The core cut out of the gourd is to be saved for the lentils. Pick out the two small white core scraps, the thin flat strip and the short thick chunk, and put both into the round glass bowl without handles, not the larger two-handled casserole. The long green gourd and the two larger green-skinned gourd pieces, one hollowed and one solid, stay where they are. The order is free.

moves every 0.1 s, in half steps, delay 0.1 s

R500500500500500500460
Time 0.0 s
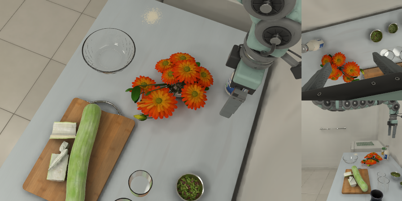C564 R555654331500600500461500408110e504575351

R484510498500496500460
R458522494500488500460e466536515
R435536489500480500460e452534521
R421538488500474500460
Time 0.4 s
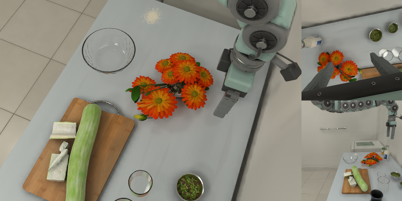C564 R549657330500600500467500406093e501579352

R421538488498474502460
R445524488498482502460e452534499
R471510489498490500461e460536482
R477508492500492498500e458548458
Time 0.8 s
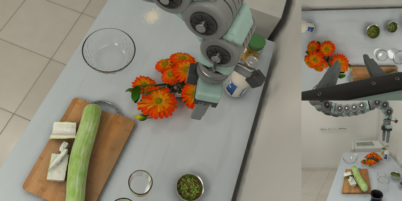C564 R536664327500600500482500402057e488587354

R470516497500492502500e455554445
R470518499500490502500e459544450
R472516499502490502500e462532454
R468516495502492500500e462526454
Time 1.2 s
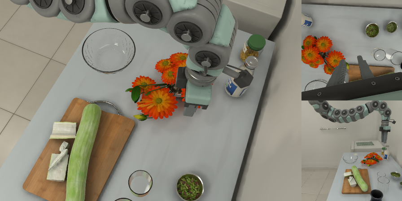C564 R530666327500600499489499401032e479597345

R453524489502486500500e443536432
R429538487502478500500e420542417
R411542485502474500500e406540414
R403542488502470502500e404542420
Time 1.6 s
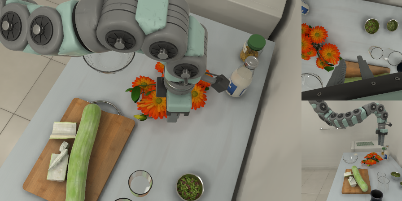C564 R521671324501600499499499400032e467604331

R397544483502468502500
R399546482504468500500
R399548484504470502500
R401546484504470500500e407560466
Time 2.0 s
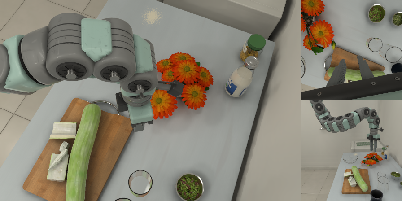C564 R497682321500600499525499403032e445611317

R401546484502468500500
R404546480502468498500e397548486
R402550480502468500500e400536492
R403550482502470500500e402528498
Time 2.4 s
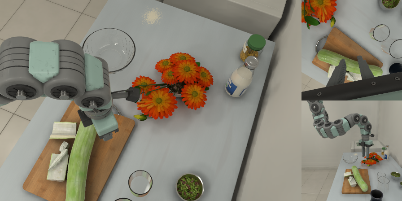C564 R475692318500600499547499412032e424621312

R405550482502470500500e403530506
R403552486502468502500e404538518
R407552485500470500500e407536525
R413552485500472500500e412534531
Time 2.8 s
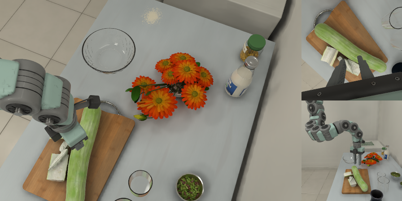C564 R455703315500600500566500425032e403628314

R423546486500474500500e427528531
R437538490500478500500e441524530
R457524492500486500500e462514518
R480512496500494500500
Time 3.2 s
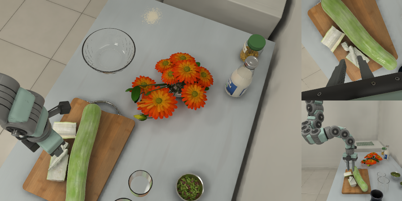C564 R439712312500600500578500438032e387635320

hold
hold
hold
R508522497
R513544491
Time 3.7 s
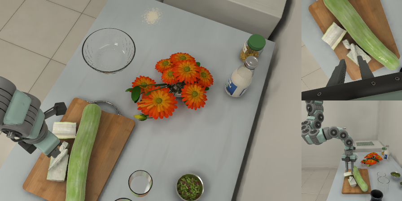C564 R438713312500600500579500439032e384635321

R511556493
R503558494
R502552498
R500544498
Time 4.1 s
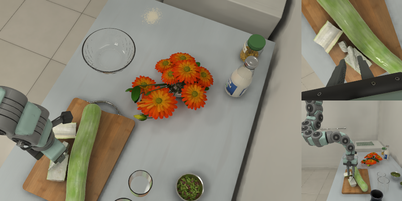C564 R440724310500600501579501439032e387640321

R502532500
R500522500
hold
R498504500
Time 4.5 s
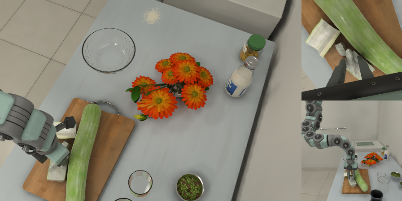C564 R440732310500600500579500439032e388644323

hold
R500500500500500500495
hold
hold
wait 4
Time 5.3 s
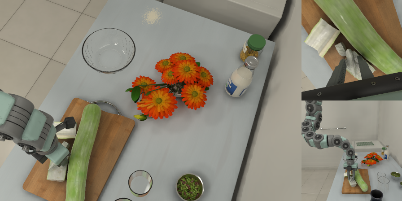C564 R440732310500600500579500439032e388644323

hold
R500500500500500500495
hold
R500500500500500500495
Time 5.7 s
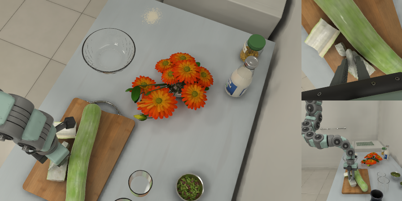C564 R440732310500600500579500439022e388644323

hold
R500500500500500502495
hold
R500498500500500500500
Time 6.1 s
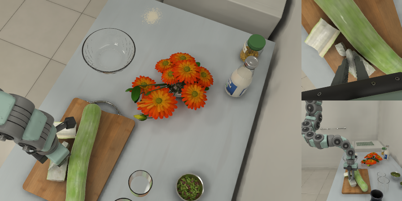C564 R440732310499600500579500439019e388644323

R500482502
R500464500
R500450498
R500448500
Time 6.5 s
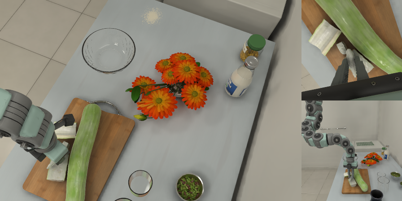C564 R440727310500600499579500439019e388642322

R502466500
hold
R504498498
hold
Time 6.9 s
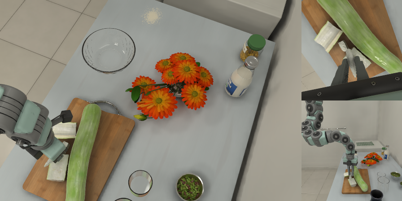C564 R440721310499600500579500439019e387639321

hold
hold
R510478523
R519460548500498500500
R529466575502494500500e520496518
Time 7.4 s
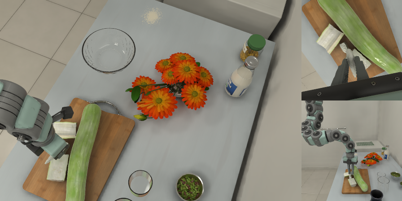C564 R441718313500600499579499439019e387639322

R535482592502492500500e533492513
R540492603502492500500e543496514
R540498605502492500500e551498513
R539500607502492500500e557502516
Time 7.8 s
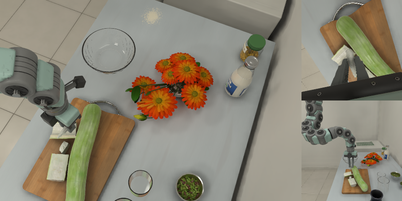C564 R449714333500600499582500443019e394637326

R540500605502492500500e565498517
R538500604502492500500e568502523
R538500602502492500500e574498524
R538500604502492500500e577502532
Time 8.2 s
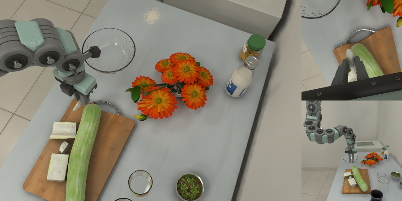C564 R457714355500600500586500448019e407637330

R542498603500492498500e583498539
R542498605500492498500e582500547
R542498603502492500500e585496551
R540500603502492500500e578502562
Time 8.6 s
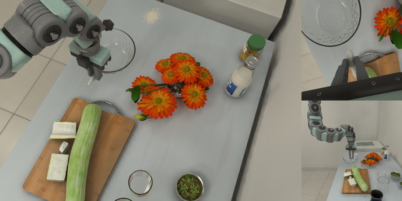C564 R466714378500600500589500454019e425638338

R540504603500490498500e571502572
R536520600500492498500e561510577
R537536592500492498500
R528558577
